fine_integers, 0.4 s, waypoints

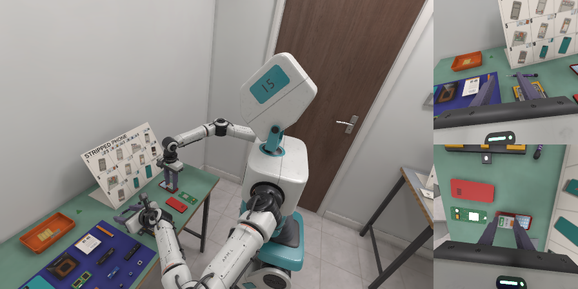R 533 -8 33, 0 0 -100, 97 -22 0, 43. L 589 277 86, 84 -19 -50, -22 -97 0, 62. Base. Camera 89 710 807, 24 -82 -51, -94 -33 9
53302,-765,3256,-24567,-19544,-6,4347,58855,27693,8640,26133,-2952,15029,6234,0,0,0

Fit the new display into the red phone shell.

53295,-765,2460,-24585,-19515,5,4088,58863,27702,8613,26133,-2951,15028,6234,-3,3,2
